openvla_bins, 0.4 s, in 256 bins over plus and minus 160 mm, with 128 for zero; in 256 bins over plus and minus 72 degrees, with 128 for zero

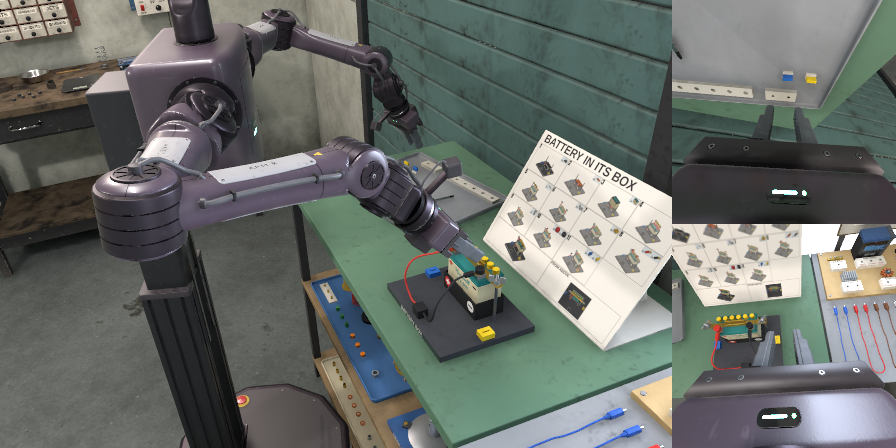R 220 41 943, 72 44 53, 32 48 -82, 26. L 234 -243 1699, 45 62 65, -52 -41 75, 29. Base. Camera 814, -8 -85 -52

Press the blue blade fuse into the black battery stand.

128 128 128 128 128 128 59 129 150 144 128 127 127 66 128 128 128
